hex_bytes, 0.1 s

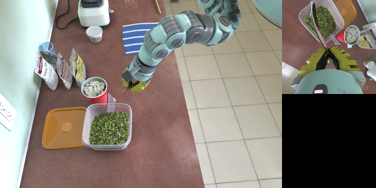R -40 596 439, -41 91 -6, -80 -33 50, 0. Camera 802, -1 83 56, 100 2 0

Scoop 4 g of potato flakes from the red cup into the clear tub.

81186F7FD7AB8B0789FFF
